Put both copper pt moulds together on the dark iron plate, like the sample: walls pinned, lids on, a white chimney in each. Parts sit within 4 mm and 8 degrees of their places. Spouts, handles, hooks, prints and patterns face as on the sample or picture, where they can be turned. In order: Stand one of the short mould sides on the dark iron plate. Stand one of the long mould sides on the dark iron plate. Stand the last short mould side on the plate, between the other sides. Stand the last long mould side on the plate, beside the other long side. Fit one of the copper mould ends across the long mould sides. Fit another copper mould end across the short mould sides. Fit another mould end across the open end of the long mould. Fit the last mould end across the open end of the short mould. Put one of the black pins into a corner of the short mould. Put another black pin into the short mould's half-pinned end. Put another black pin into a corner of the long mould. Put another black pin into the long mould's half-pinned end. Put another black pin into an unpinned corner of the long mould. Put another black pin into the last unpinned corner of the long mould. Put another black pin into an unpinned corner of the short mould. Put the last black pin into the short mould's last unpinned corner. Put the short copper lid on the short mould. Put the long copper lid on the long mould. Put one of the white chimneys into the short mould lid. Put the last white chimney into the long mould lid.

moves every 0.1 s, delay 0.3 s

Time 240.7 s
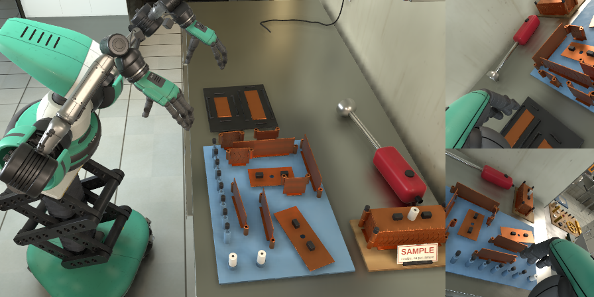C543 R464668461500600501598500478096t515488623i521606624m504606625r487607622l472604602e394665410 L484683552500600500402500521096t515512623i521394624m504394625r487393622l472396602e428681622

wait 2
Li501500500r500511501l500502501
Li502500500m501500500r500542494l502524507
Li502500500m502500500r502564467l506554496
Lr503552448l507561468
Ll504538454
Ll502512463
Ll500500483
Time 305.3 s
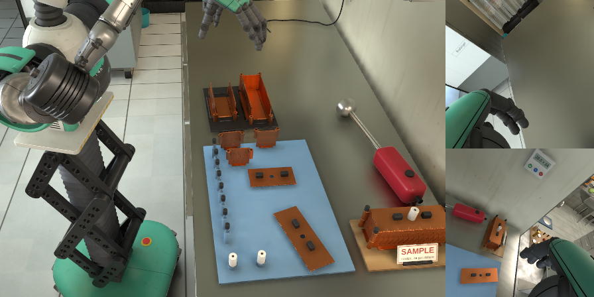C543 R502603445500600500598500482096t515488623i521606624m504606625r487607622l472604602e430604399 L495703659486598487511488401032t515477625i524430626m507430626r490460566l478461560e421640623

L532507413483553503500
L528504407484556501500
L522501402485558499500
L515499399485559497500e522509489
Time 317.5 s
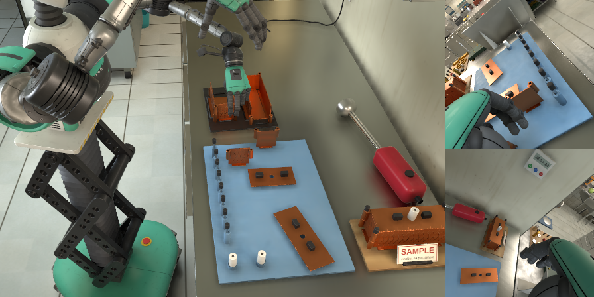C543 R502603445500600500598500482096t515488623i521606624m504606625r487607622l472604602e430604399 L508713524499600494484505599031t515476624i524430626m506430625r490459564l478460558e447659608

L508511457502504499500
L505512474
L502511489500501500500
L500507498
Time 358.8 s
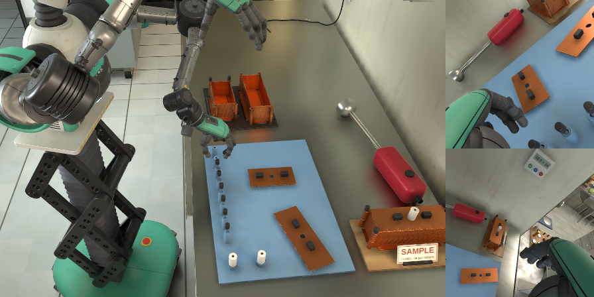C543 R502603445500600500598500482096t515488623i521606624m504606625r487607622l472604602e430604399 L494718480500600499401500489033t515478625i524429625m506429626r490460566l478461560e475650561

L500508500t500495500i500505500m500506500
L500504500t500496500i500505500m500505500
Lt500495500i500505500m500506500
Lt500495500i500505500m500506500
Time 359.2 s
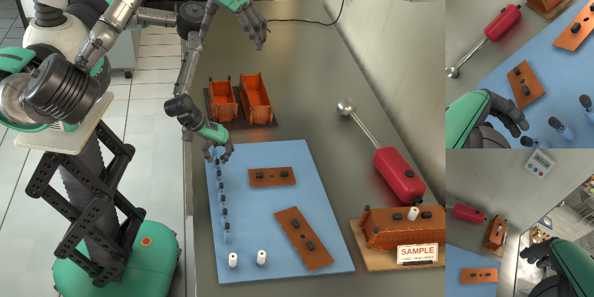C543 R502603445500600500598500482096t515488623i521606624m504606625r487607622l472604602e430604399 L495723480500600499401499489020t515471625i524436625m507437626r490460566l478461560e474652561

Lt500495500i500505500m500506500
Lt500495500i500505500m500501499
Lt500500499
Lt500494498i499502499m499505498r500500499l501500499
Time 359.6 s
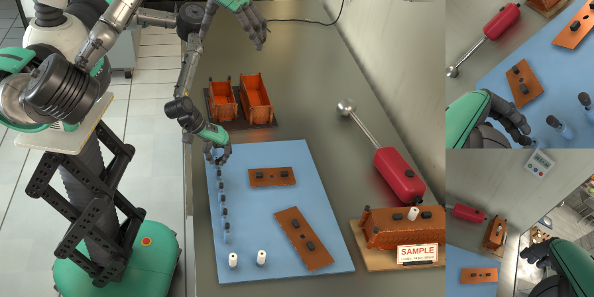C543 R502603445500600500598500482096t515488623i521606624m504606625r487607622l472604602e430604399 L495724480500600499401500488008t515465625i524442625m507443626r490460566l478461560e474653561

L499499500t501489496i499504498m499508497r500500497l501500497
L499497500
L499494500i499505498m500506498r500500497l501500497
L500489500r500500497l501500497
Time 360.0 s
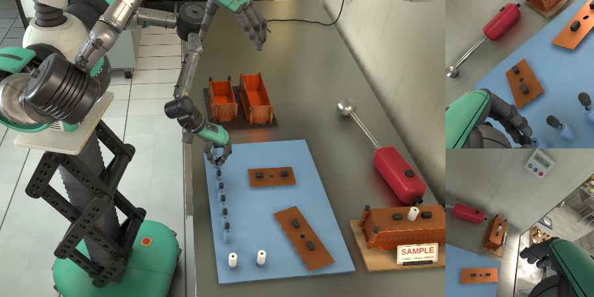C543 R502603445500600500598500482096t515488623i521606624m504606625r487607622l472604602e430604399 L495724480500600499401500489006t515465624i524443626m506444625r490460566l479461559e474653561

L500483500m500505498e501489502
L500472500r500500497l500500498e502483503
L500464501r500500497l500500498
L501466507500499500500
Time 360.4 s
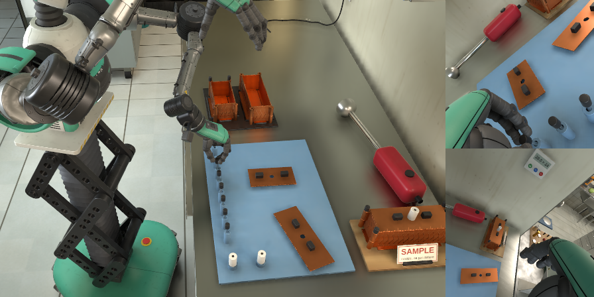C543 R502603445500600500598500482096t515488623i521606624m504606625r487607622l472604602e430604399 L495721480500600499401500489004t516464624i524443625m506446626r490460562l479461555e475650561

L504471516500497500500r500499498l500499498
L508478532500493500500
L511482547500490500500e490488538
L513486558501488500500r499499499l500499499e485490547
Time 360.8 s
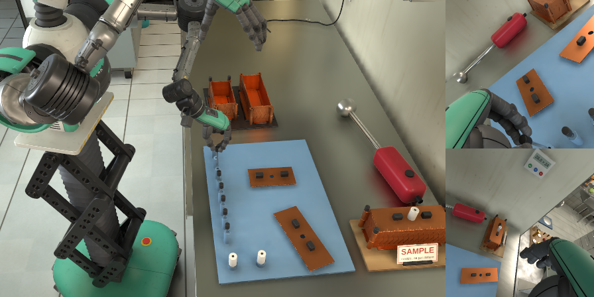C543 R502603445500600501598500482096t515488623i521606624m504606625r487607622l472604602e430604399 L495707482500600499401500488004t516464624i524443625m507446626r490460559l479461553e475644566

L514489563501488500500t500489497i498506498e480491549
L513494564501487500500t500487496i498507497m499505497r500499499l500499499e476497549
L514495564500487500500t500486495i498508497m499506497r500499499l500499499e472498546
L515496564500487500500e470498541
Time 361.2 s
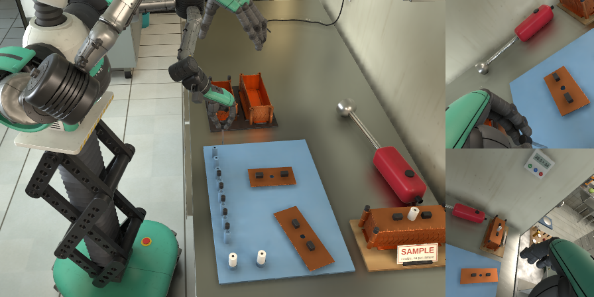C543 R502603445500600500598500482096t515488623i521606624m504606625r487607622l472604602e430604399 L500700503501600499404500473004t516463624i524443625m507446626r490459557l478459552e469640584

L515497564501487500500t501489497i499507498m500505498r500498499e468499539
L514498564501487500500t501488496i498508497m500506497e468499533
L515498564501487500500e468499529
L515499564500487500500t501487495e468499526
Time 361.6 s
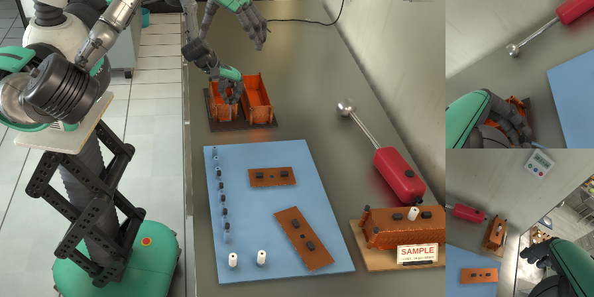C543 R502603445500600501598500482096t515488623i521606624m504606625r487607622l472604602e430604399 L506698530501600499410500456003t515462624i524443625m506446625r490458556l478458551e456639602

L514500565500487500500
L514501565501487500500t500492497i499507497m500504498
L515500564501487500500t500491497
L514502561500488500500t501489496
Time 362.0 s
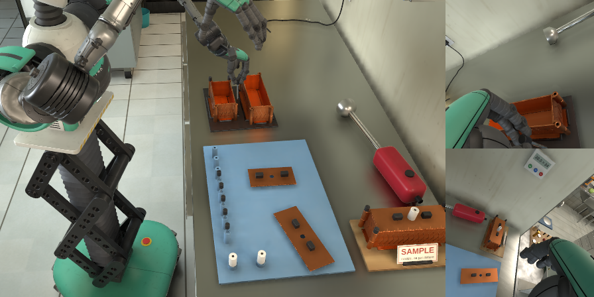C543 R502603445500600500598500482096t515488623i521606624m504606625r487607622l472604602e430604399 L513698557501600499420500440003t515462624i524443625m506446625r490457556l478458551e442639614

L513503558500489500500t501490497i498506498
L511505547501490500500t501489497i498507498
L508508535501492500500t501488496i498508497m500505498
L504510519t501487496i498509497
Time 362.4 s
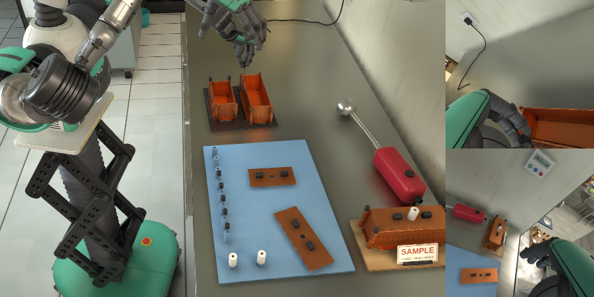C543 R502603445500600500598500482096t515488623i521606624m504606625r487607622l472604602e430604399 L519699583500600499432500426003t515463624i524443625m506446625r490457556l478458551e434640619

L501510508t501492497i498508497m500502499
L500506502
L500502500500499499500
hold
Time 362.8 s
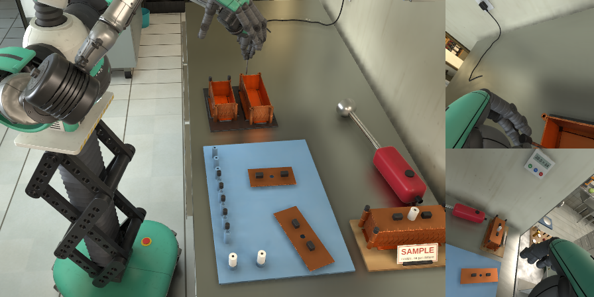C543 R502603445500600500598500482096t515488623i521606624m504606625r487607622l472604602e430604399 L522702596500600500439500421003t515462624i524443625m506447625r490457556l478458551e433641619

hold
L496500505501500500500
L493501510502500499500
L490502514502500499500
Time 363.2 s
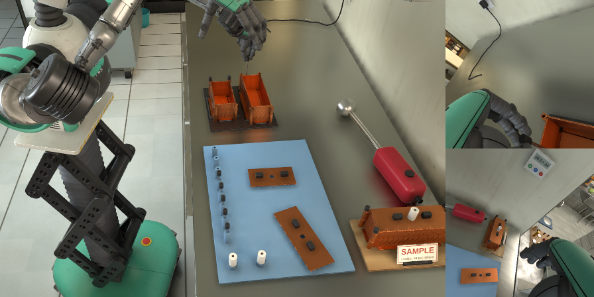C543 R502603445500600500598500482096t515488623i521606624m504606625r487607622l472604602e430604399 L522703597501600500440500420003t515463624i524443625m506447625r490457556l478458551e433641619

L490503514502500499500
L491503512502500499500
L494503508502500499500
L497504504
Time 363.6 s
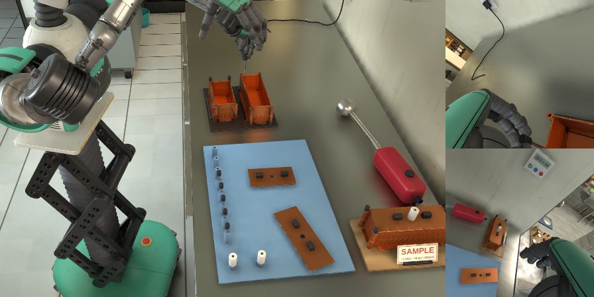C543 R502603445500600500598500482096t515488623i521606624m504606625r487607622l472604602e430604399 L519704601502600502440503420003t515463624i524443625m506447625r490457556l478458551e428641621

L499505501
L500505500m500501500
L500505500
L500505500
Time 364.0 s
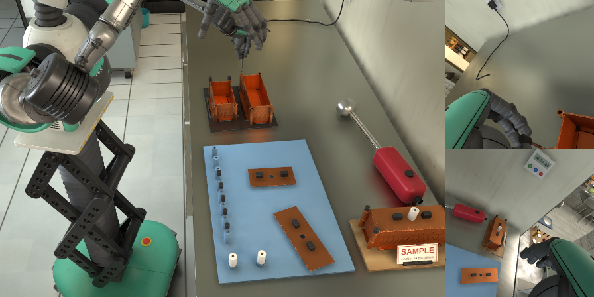C543 R502603445500600500598500482096t515488623i521606624m504606625r487607622l472604602e430604399 L517706604503600504440505420003t515463624i524443625m506447625r490457556l478458551e426642622

L500504500
L500502500
hold
hold
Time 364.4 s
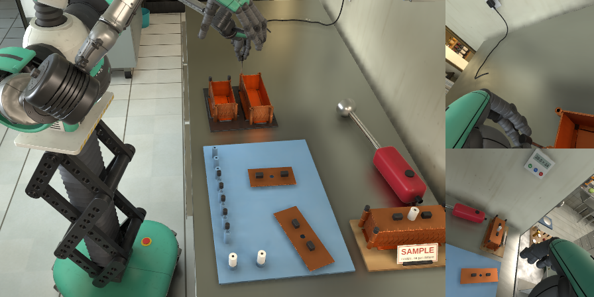C543 R502603445500600500598500482096t515488623i521606624m504606625r487607622l472604602e430604399 L517708604503600504440505420003t515463624i524443625m506447625r490457556l478458551e426642622

L500504500
L499510500
L499517500
L500522499
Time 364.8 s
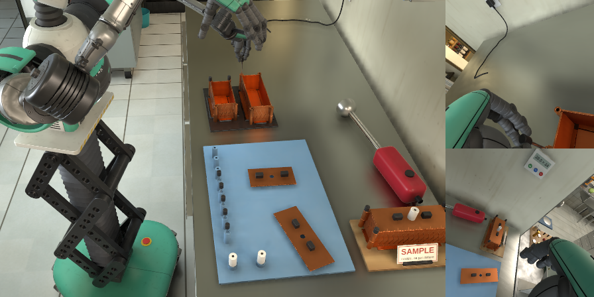C543 R502603445500600500598500482096t515488623i521606624m504606625r487607622l472604602e430604399 L517709604503600504440505420003t515463624i524443625m506447625r490457556l478458551e426642622

L500523500
L500522500
L500517500
L500512500
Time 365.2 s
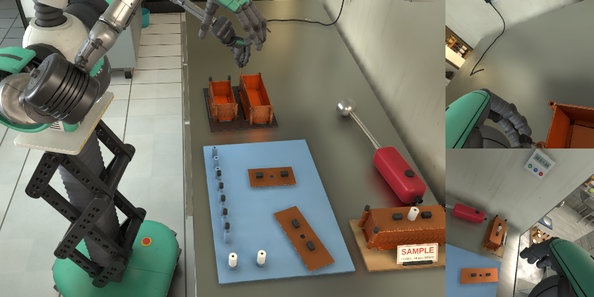C543 R502603445500600500598500482096t515488623i521606624m504606625r487607622l472604602e430604399 L517717604503600504440505420003t515463624i524443625m506447625r490457556l478458551e428643621

hold
hold
hold
L500501500t501496499i499504499m500501500
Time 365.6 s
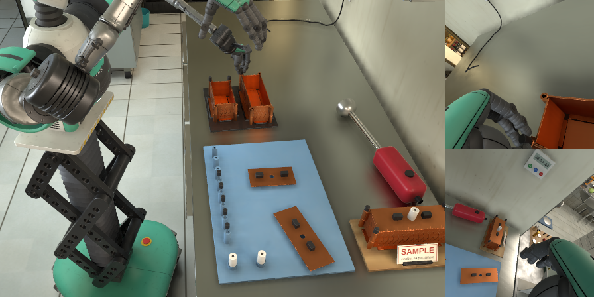C543 R502603445500600500598500482096t515488623i521606624m504606625r487607622l472604602e430604399 L517723604503600504440505420003t515463624i524443625m506447625r490457556l478458551e430644620

Lt500499500i500501500m500501500
Lt500501500i500499500m500499500
L500497500t500502500i500498500m500498500
L500492500t500502500i500498500m500497500
L500486500t500503500i500497500m500496500
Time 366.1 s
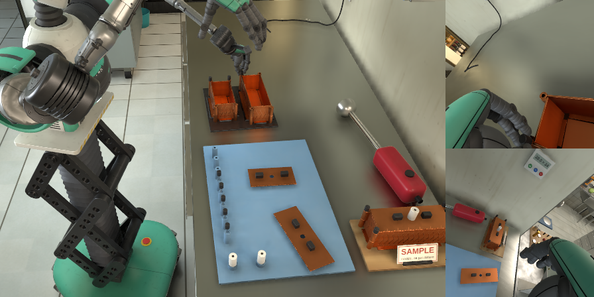C543 R502603445500600500598500482096t515488623i521606624m504606625r487607622l472604602e430604399 L517723604503600504440505420005t515464624i524442626m506447625r490457556l478458551e430644620

L499480498t500508500i500492500m500488500r500502504l500501503
L498476494500501500500t500513500i500488500m500484500
L497478481500503500500t500510500r500502507l501502506
L495483468500506501500r500500504l500501504
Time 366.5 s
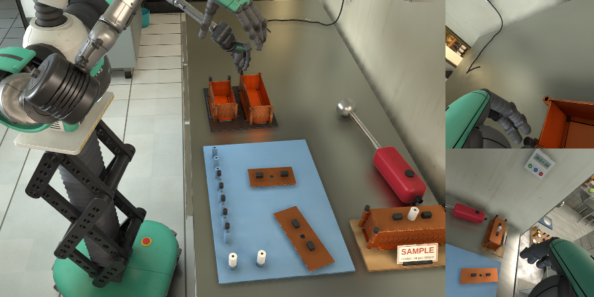C543 R502603445500600500598500482096t515488623i521606624m504606625r487607622l472604602e430604399 L517718604503600504440505420014t514468624i524438626m506441625r490457556l478458551e429643621

L494488453500508501500t501502500r500500504l500500503e511497497
L492492442500510500500l500500502e518496493
L491496437500511500500r500500502
L491499437499511501500r500500502
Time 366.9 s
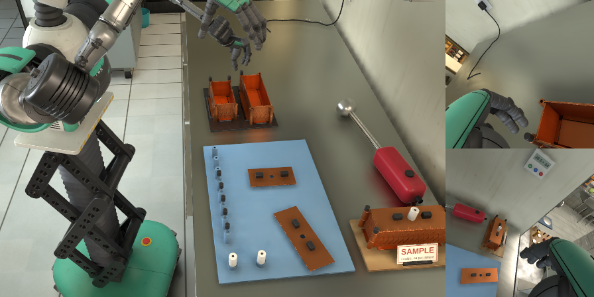C543 R502603445500600500598500482096t515488623i521606624m504606625r487607622l472604602e430604399 L515711592503600504434505425035t514478624i524428626m506428625r490459563l478460557e430642620

L491500437499511501500l501500501
L490501437499511501500r500501501
L490501437499511501500e534502476
L491501437499511501500l500501501e536500471
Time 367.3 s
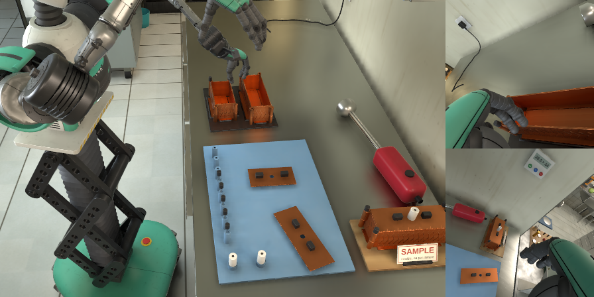C543 R502603445500600500598500482096t515488623i521606624m504606625r487607622l472604602e430604399 L511709565503600503423505436036t515478624i524428626m506428625r490459565l478460558e440642615

L491501437499511501500e535501468
L491502437499511501500e534503464
L491502437499511500500e532504461
L491502438499510500500e530504457
